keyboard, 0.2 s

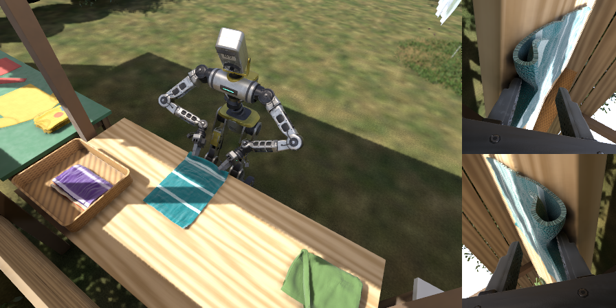R -161 1099 936, -17 37 -91, 21 92 34, 44. L 1 1099 834, -72 38 -58, -21 -92 -34, 45. Base. Camera 1936, 4 75 66, 100 -6 0

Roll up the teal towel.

R> a1 f1 s2 i5 l3 x3 L> a2 f1 s2 i5 l3 x3
